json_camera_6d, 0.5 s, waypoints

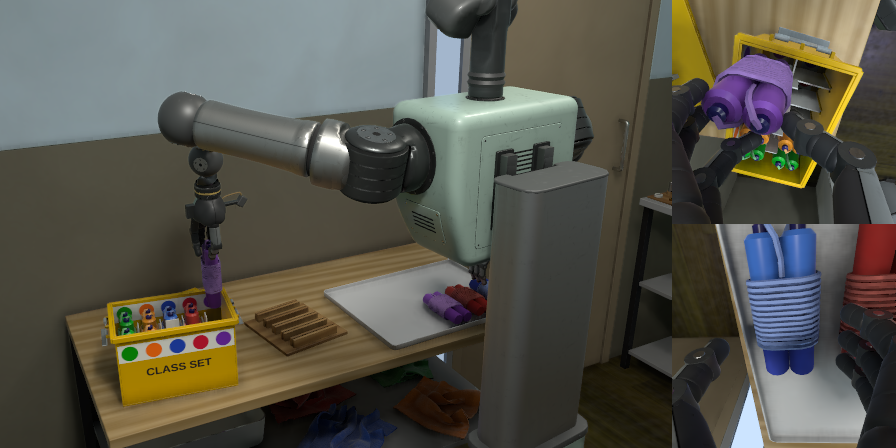R 469 145 2134, 6 93 36, -87 22 -43, 91, tips 0 -56 145, 23 52 147, 0 53 147, -23 53 147. L -295 68 1692, -2 91 42, 48 38 -79, 56, tips 0 6 143, 23 -66 146, 0 -68 146, -23 -26 147. Base. Camera 963, -1 -94 -35
{"right": {"position": [0.469, 0.145, 2.134], "rotation": [0.482, 0.289, -0.827, -0.874, 0.221, -0.432], "gripper": 0.091, "thumb": [0.000, -0.056, 0.145], "index": [0.023, 0.052, 0.147], "middle": [0.000, 0.053, 0.147], "ring": [-0.023, 0.053, 0.147]}, "left": {"position": [-0.295, 0.068, 1.692], "rotation": [0.875, -0.186, 0.447, 0.483, 0.379, -0.789], "gripper": 0.056, "thumb": [0.000, 0.006, 0.143], "index": [0.023, -0.066, 0.146], "middle": [0.000, -0.068, 0.146], "ring": [-0.023, -0.026, 0.147]}, "base": [0.000, 0.000, 0.000]}

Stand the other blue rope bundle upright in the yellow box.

{"right": {"position": [0.471, 0.187, 2.149], "rotation": [0.483, 0.290, -0.826, -0.874, 0.222, -0.432], "gripper": 0.085, "thumb": [0.000, -0.052, 0.145], "index": [0.023, 0.051, 0.147], "middle": [0.000, 0.051, 0.147], "ring": [-0.023, 0.050, 0.146]}, "left": {"position": [-0.295, 0.155, 1.720], "rotation": [0.875, -0.181, 0.449, 0.482, 0.410, -0.774], "gripper": 0.042, "thumb": [0.000, 0.000, 0.140], "index": [0.023, -0.061, 0.148], "middle": [0.000, -0.062, 0.148], "ring": [-0.023, -0.025, 0.147]}, "base": [0.000, 0.000, 0.000]}
